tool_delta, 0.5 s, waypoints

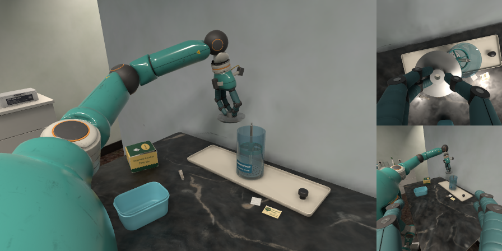R 193 148 101, -25 22 94, 97 -2 26, 126, tips 0 -75 146, 12 74 147, -12 74 147. L 128 279 816, 21 97 12, 49 0 -87, 19, tips 0 17 145, 12 -19 146, -12 -19 146. Base. Camera 508, -2 37 93, 100 6 0

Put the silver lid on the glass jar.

R500500500 L506512491500500500485t500487495i500508498m500511496 B500500500
